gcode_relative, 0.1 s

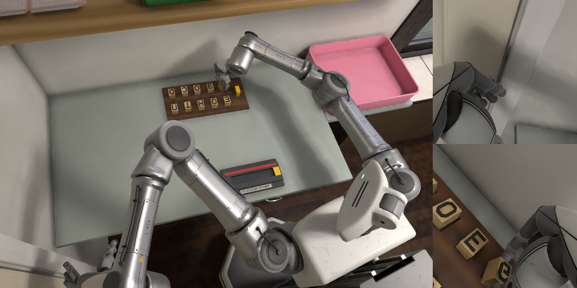R 758 33 42, -15 -5 -99, 99 4 -15, 17, tips 15 28 135, 16 76 136, 7 47 80, -11 43 71. L 268 654 236, 74 4 -67, 13 -99 8, 104, tips 9 10 133, 25 -112 135, 6 -113 135, -11 -113 131. Base. Camera 69 463 1137, 37 -24 -90, -41 -91 7

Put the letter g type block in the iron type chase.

T1 G91 G1 X0.0 Y0.0 Z0.0 A0.0 B0.0 C0.0 S0.4
T1 M100 (index) 0.0 -2.6 0.0
